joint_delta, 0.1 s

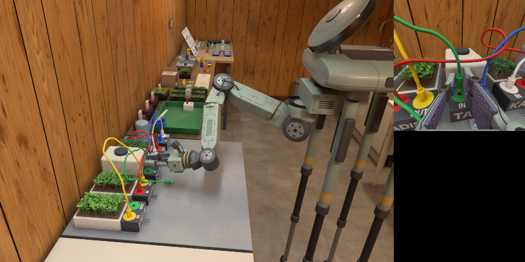R joints 24 110 -115 121 -158 92 122, 822 157 96, 96 -17 -21, -17 -99 0, 14. Torso joints 618. Base. Camera 560 1157 751, 7 -89 -45, -100 -9 2

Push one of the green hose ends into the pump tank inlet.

R500498498499498499501486 B500500500
